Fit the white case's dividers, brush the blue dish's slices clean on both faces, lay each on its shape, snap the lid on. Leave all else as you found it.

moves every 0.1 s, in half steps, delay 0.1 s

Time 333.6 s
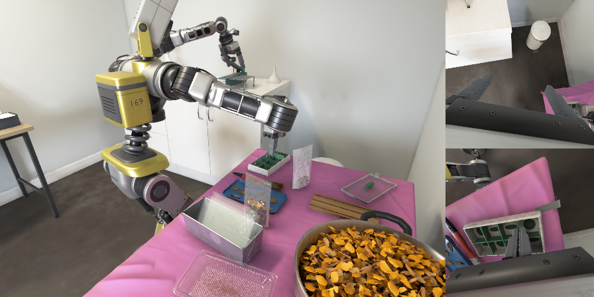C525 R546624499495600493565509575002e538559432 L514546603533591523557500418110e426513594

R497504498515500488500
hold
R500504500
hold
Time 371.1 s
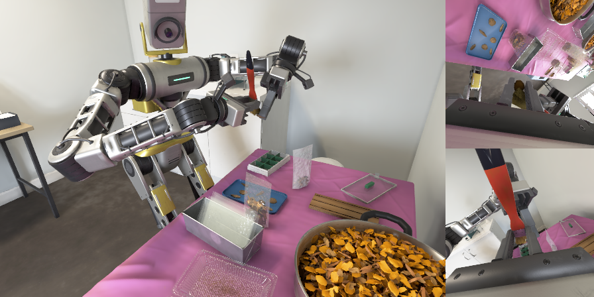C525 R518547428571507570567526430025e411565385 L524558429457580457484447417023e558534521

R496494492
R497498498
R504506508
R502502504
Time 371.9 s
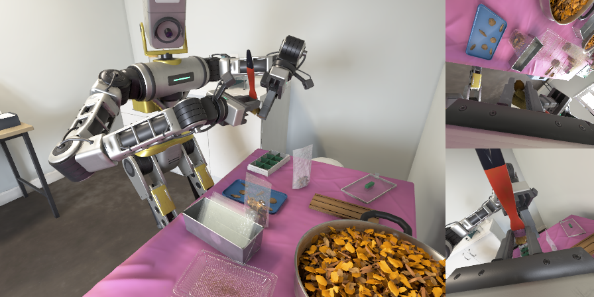C525 R518545428571507570567526430025e412565384 L524558429457580457484447417023e558534521

R477460480
R478472483
R492490495
hold
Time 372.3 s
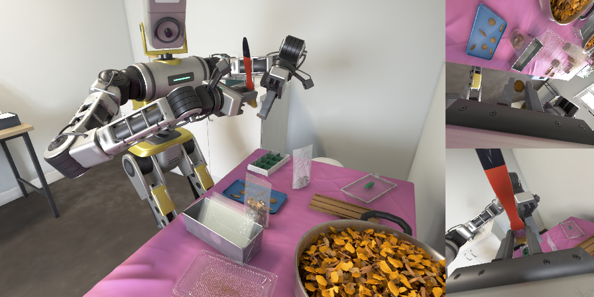C525 R515539426571508570567526430025e409562384 L524558429457580457484447417023e558534521

hold
hold
hold
R500500500501500498500 L500500500497502501500
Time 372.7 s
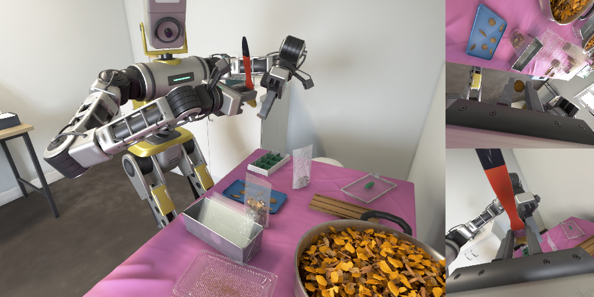C525 R515539426571507570567526430025e409562384 L524558429457580457484447417023e558534521

R497504498508502491500e488518507 L501500498488508507500
R492508495517506482500 L499500497480514516500
R488510492519508479500 L498502499475518520500
R488512492519506479500 L498500499472518517500
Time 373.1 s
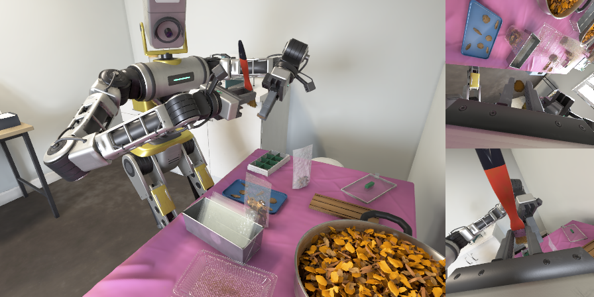C525 R514540425573495568567525430025e405569387 L524558428448571453482437424023e558541524

R490510493521506478500e490574541 L500498500470518516500e501540517
R488510492521508478500e495582552 L500498500470516516500
R488510492520508480500e499580557 L499500497470516516500
R492514490518506480500e507576562 L498500499471514515500
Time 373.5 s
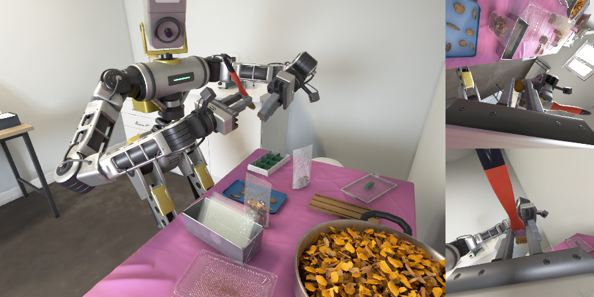C525 R511543423574473562567525430025e404586397 L524558428433552447483420443023e558550527

R514538483510504488500e525562557 L498500499480508508500
R534558481505502496500e534540539 L500500500
R535540494
R524510506
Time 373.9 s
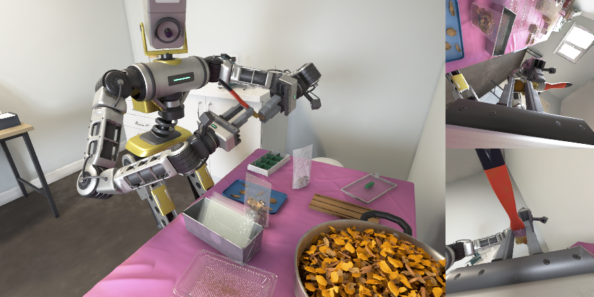C525 R515552420573463557567525431025e410596406 L524558428428542445484413454023e558554528

R517498514
R513500513 L500500500
R507492504
R501486496
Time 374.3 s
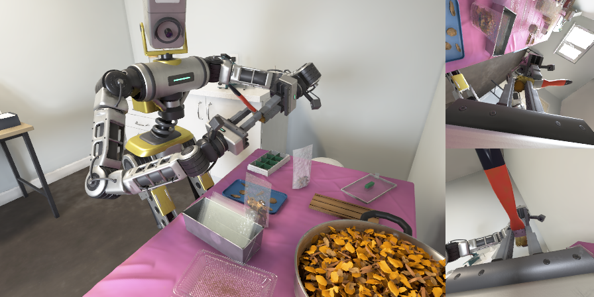C525 R519551422573464558567525431025e412596406 L524558428428542445484413454023e558554528

R498496499
R501508506
R502502501
R499490494
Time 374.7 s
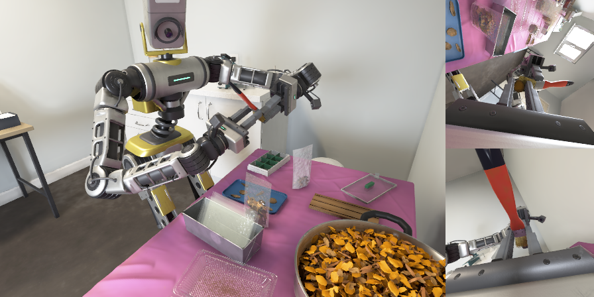C525 R519551422573464558567525431025e412596406 L524558428428542445484413454023e558554528

R499498497
R501510506
R501504503
R499490494
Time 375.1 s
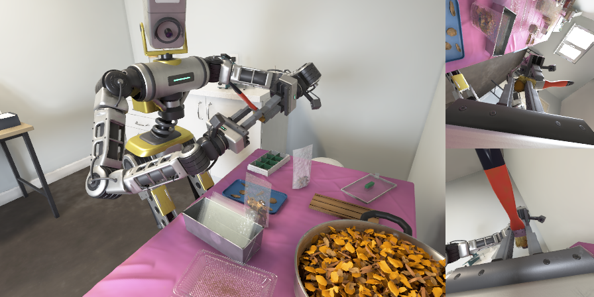C525 R519551422573464558567525431025e412596406 L524558428428542445484413454023e558554528

R499496497
R501510506
R501504503
R499490494
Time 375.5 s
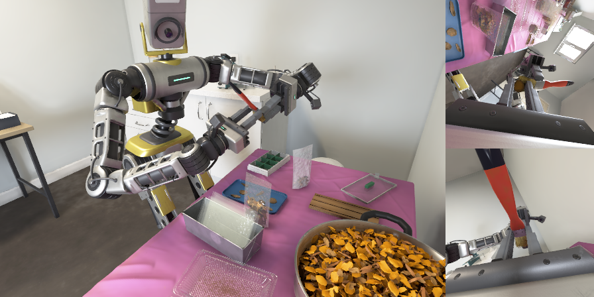C525 R519551422573464558567525431025e412596406 L524558428428542445484413454023e558554528

R499496497
R501508506
R501502503
R499490494
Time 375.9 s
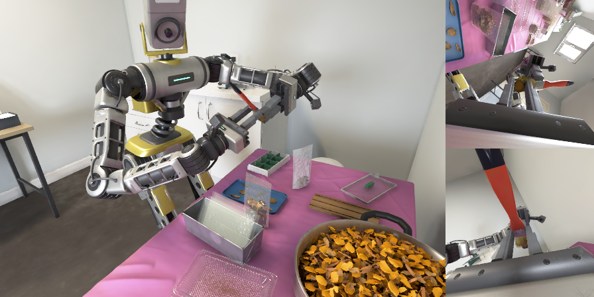C525 R519551422573464558567525431025e413596406 L524558428428542445484413454023e558554528

R499498497
R501510506e496500499
R501502503
R499490494
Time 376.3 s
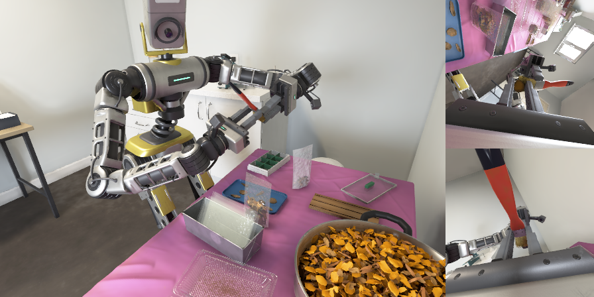C525 R519551422573464557567526430025e412595406 L524558428428542445484413454023e558554528

R498498499
R501510506
R501502503
R499490494
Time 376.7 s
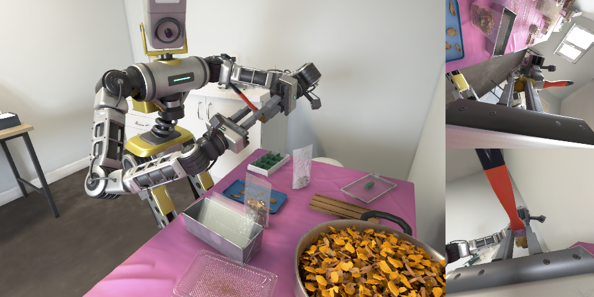C525 R519551422573464558567525431025e412595406 L524558428428542445484413454023e558554528

R499496497
R501510506
R501504503
R499490494
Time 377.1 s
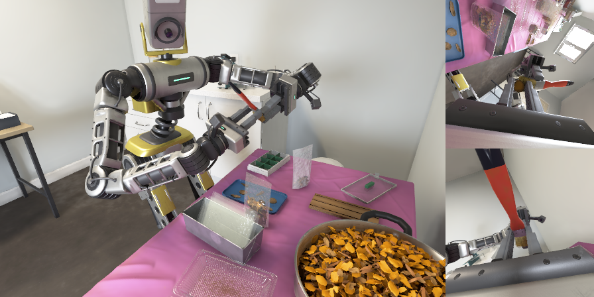C525 R519551422573464558567525431025e412596406 L524558428428542445484413454023e558554528

R501496498
R502510504
R501504503
R499490494
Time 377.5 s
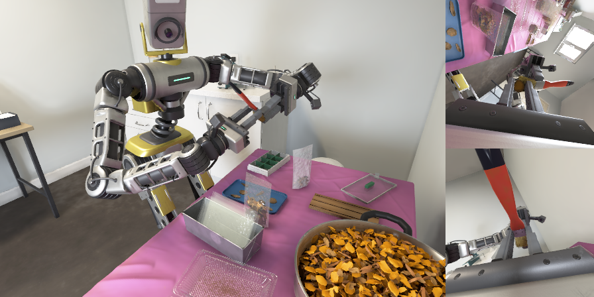C525 R519551422573464558567525431025e412596406 L524558428428542445484413454023e558554528

R499496497
R501510506
R501504503
R499490494
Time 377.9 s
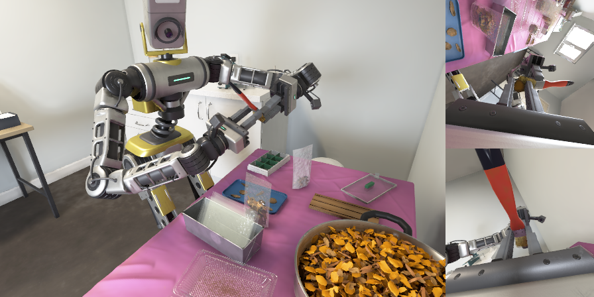C525 R519551422573464558567525431025e412596406 L524558428428542445484413454023e558554528

R499496497
R501508506
R501502503
R497490493
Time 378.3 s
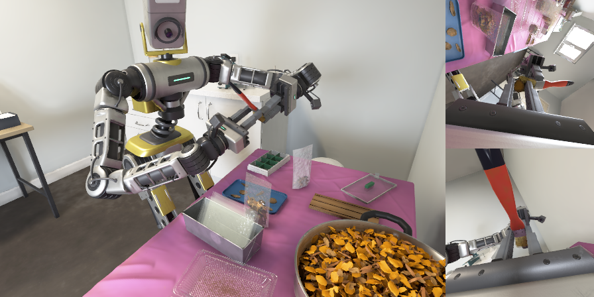C525 R519551422573464558567525431025e412596406 L524558428428542445484413454023e558554528

R492498490
R484506495
R466480501e466488490
R453450510
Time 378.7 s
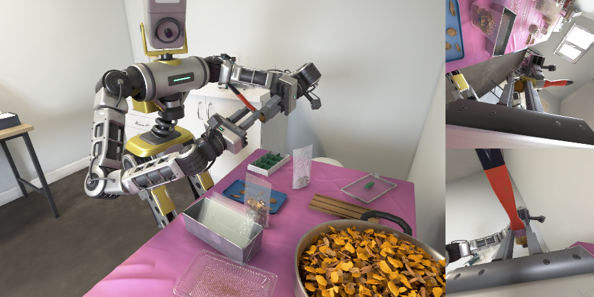C525 R516550421573464557567526430025e408595405 L524558428428542445484413454023e558554528

R466460509
hold
hold
hold
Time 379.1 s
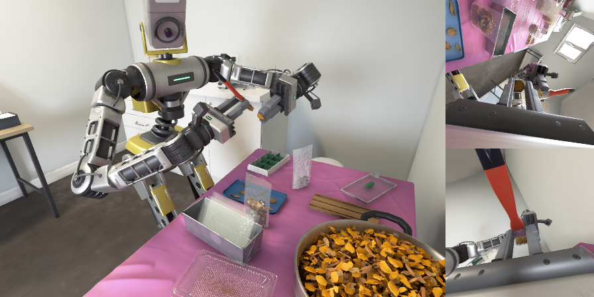C525 R510544422573464558567525430025e405593403 L524558428428542445484413454023e557554528

R499500502
hold
hold
hold
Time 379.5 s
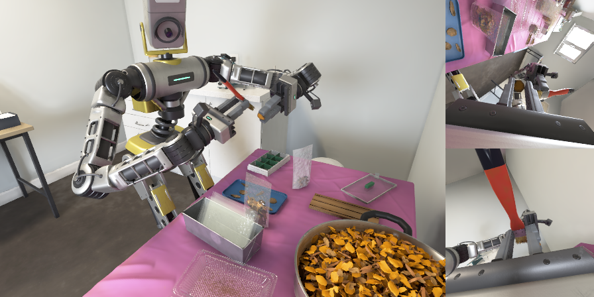C525 R510544422573464558567525430025e405593403 L524558428428542445484413454023e557554528

hold
hold
hold
hold
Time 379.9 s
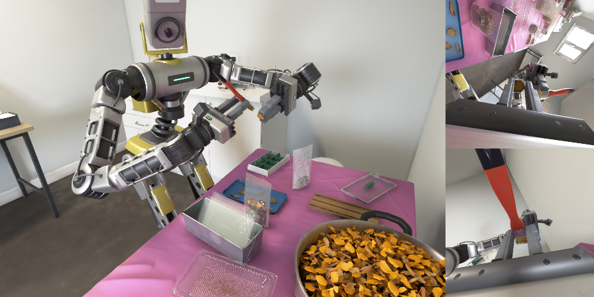C525 R510544422573464558567525430025e405593403 L524558428428542445484413454023e557554528

hold
hold
hold
R499488494 L500512512503502495500
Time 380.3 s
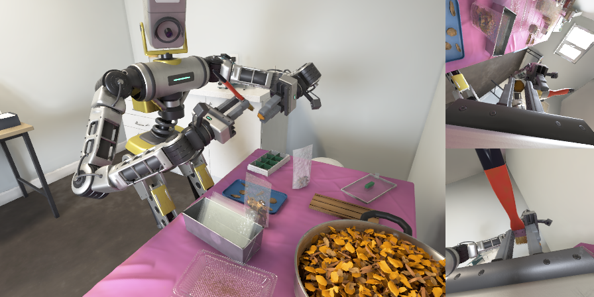C525 R510544422573464558567525430025e405593403 L524558428428542445484413454023e557554528

R495474485496500502500 L501528527508502488500
R491466477486494515500 L503548547515500477500
R485464471475490527500 L503568564523502469500
R481464464466488533500 L504580574526502464500
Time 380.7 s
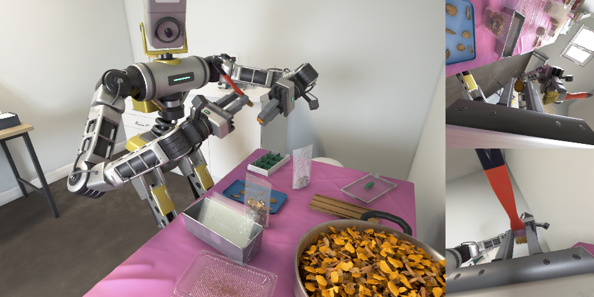C525 R509538419574473562568525431025e404582394 L524566436434556450473420447023e558552535

R479468460465488535500 L505584580525502462500
R480476468474492528500 L507584581526502460500
R487484480483494518500e502450479 L508584579528504461500e503482535
R495492489 L507584576527504463500
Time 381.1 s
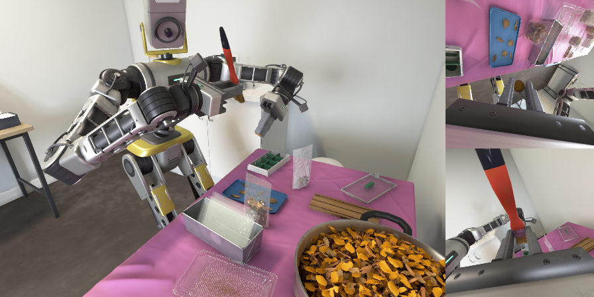C525 R504532411571505570567525430025e404565385 L525585453454581464452443433023e559549545

L507584576527502463500
L507584574528502461500
L509586570530504462500
L509586563529504464500
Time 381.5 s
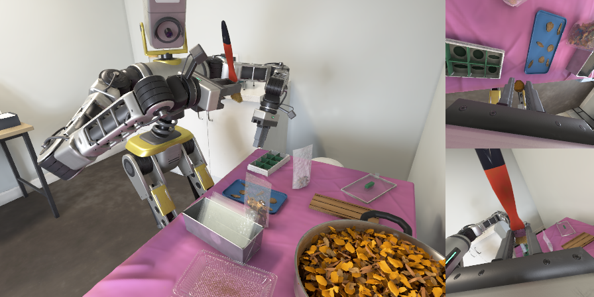C525 R504531410570507571567525430025e404564385 L527603470479596484438474426023e558549548

L508582550524502468500
L505564529517502478500
L502544511508502488500
L501522503
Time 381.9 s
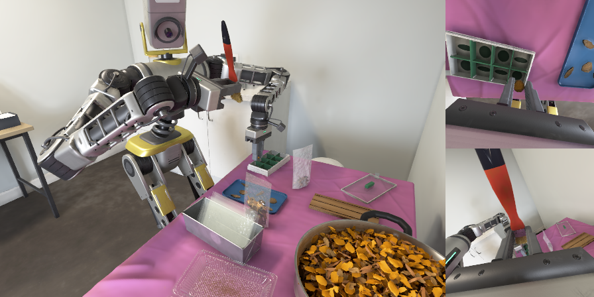C525 R504531410570507571567525430025e404564385 L528619479499600499434499425023e558554544

hold
hold
hold
L502504501e501494498
